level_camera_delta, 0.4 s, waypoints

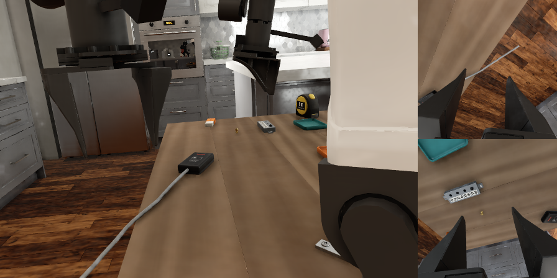R 136 96 742, -17 98 -4, -5 -5 -100, 75. L -94 79 299, -1 100 -3, -91 -2 -42, 65. Camera 207, -2 27 96, 100 7 0

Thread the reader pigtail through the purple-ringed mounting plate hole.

R509508408497452520500 L479538536503554503497
